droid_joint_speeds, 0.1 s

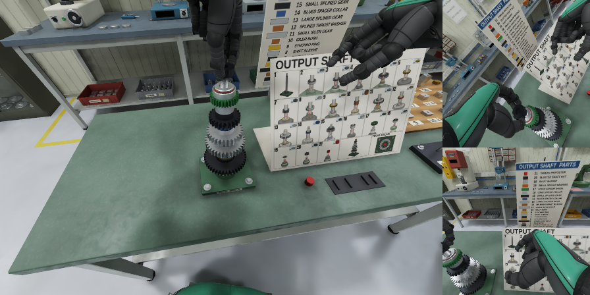R joints 106 76 -66 122 -84 61 -118, 501 -158 300, 0 61 -79, 100 0 1, 32, tips 16 15 125, 15 79 126, 6 44 74, -10 40 66, -21 39 60. L joints 115 35 -64 115 76 -102 64, 470 39 315, 2 1 -100, -98 20 -1, 26, tips 16 -26 124, 23 -67 125, 7 -66 126, -10 -43 56, -22 -42 51. Torso joints 155. Base. Camera 192 10 430, 66 9 -75, 11 -99 -3

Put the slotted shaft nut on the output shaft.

[0.00, 0.00, 0.00, 0.00, 0.00, 0.00, 0.00, 0.67, 0.000, 0.000, 0.000, 0.000, 0.000, 0.000, 0.000, 0.000, 0.000, 0.000, 0.000, 0.000, 0.000, 0.000, 0.000, -0.09, 0.04, -0.04, 0.09, -0.08, 0.05, 0.04, 0.89, 0.000, 0.000, 0.000, 0.000, 0.000, 0.000, 0.000, 0.000, 0.000, 0.000, 0.000, 0.000, 0.000, 0.000, 0.000, 0.000, 0.000, 0.000, 0.00]
